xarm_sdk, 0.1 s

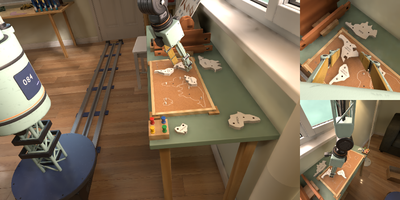R 794 168 47, 35 24 -91, 56 -83 0, 88. Camera 660 -680 504, -4 78 -62, 99 -3 -10
arm.set_servo_cartesian([793.8, 168.0, 47.0, -179.8, -25.1, 33.8])
arm.set_gripper_position(425)

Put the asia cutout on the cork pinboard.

arm.set_servo_cartesian([796.0, 168.6, 62.8, -180.9, -25.3, 35.8])
